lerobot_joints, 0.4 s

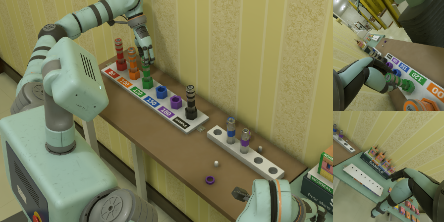R joints 129 134 -83 118 139 -107 47, 317 -470 329, 0 0 -100, 100 0 0, 81, tips 13 -10 103, 18 89 104, 3 90 105. L joints 68 75 -51 62 162 -115 -51, 519 411 123, 0 0 -100, 4 100 0, 20, tips 12 -23 105, 20 -55 105, 5 -56 105. Torso joints 224. Base. Camera -212 -875 1237, 39 63 -67, 82 -57 -5
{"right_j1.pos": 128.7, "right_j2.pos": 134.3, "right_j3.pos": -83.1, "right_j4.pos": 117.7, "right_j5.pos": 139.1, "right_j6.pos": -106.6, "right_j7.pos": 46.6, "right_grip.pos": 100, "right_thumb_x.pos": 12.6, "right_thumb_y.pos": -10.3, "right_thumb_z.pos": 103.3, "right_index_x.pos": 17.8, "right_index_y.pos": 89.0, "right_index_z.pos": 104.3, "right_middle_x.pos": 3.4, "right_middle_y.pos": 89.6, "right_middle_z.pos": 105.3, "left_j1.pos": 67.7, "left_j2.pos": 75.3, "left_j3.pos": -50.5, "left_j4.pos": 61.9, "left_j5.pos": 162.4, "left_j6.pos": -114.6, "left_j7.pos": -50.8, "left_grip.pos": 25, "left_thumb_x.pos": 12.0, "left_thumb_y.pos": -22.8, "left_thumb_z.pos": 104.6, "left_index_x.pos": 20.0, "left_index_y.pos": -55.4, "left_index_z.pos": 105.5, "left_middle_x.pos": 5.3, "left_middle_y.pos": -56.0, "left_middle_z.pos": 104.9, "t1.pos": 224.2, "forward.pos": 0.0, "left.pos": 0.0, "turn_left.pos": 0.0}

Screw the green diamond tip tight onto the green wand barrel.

{"right_j1.pos": 128.7, "right_j2.pos": 134.4, "right_j3.pos": -83.1, "right_j4.pos": 117.7, "right_j5.pos": 139.1, "right_j6.pos": -106.6, "right_j7.pos": 46.6, "right_grip.pos": 100, "right_thumb_x.pos": 12.6, "right_thumb_y.pos": -10.3, "right_thumb_z.pos": 103.3, "right_index_x.pos": 17.8, "right_index_y.pos": 89.0, "right_index_z.pos": 104.3, "right_middle_x.pos": 3.4, "right_middle_y.pos": 89.6, "right_middle_z.pos": 105.3, "left_j1.pos": 65.2, "left_j2.pos": 78.1, "left_j3.pos": -49.3, "left_j4.pos": 66.4, "left_j5.pos": 159.0, "left_j6.pos": -106.3, "left_j7.pos": -47.8, "left_grip.pos": 29, "left_thumb_x.pos": 11.8, "left_thumb_y.pos": -20.7, "left_thumb_z.pos": 104.8, "left_index_x.pos": 20.3, "left_index_y.pos": -56.5, "left_index_z.pos": 105.5, "left_middle_x.pos": 5.3, "left_middle_y.pos": -58.1, "left_middle_z.pos": 105.2, "t1.pos": 224.3, "forward.pos": 0.1, "left.pos": -0.1, "turn_left.pos": 0.0}
